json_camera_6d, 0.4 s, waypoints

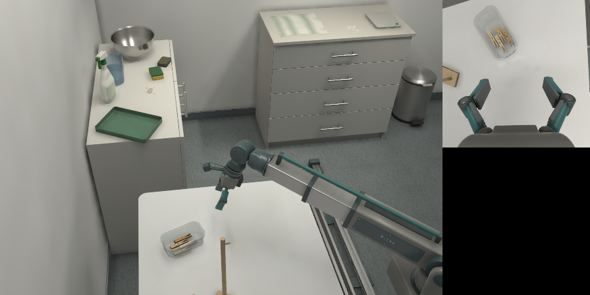R -11 191 1761, -37 77 51, -1 -55 83, 96. Base. Camera 1388, 0 -77 -64
{"arm": {"position": [-0.011, 0.191, 1.761], "rotation": [-0.927, -0.307, -0.214, -0.008, -0.555, 0.832], "gripper": 0.096}, "base": [0.000, 0.000, 0.000]}

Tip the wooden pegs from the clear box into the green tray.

{"arm": {"position": [-0.088, 0.251, 1.754], "rotation": [-0.800, 0.010, -0.600, -0.506, -0.548, 0.666], "gripper": 0.096}, "base": [0.000, 0.000, 0.000]}
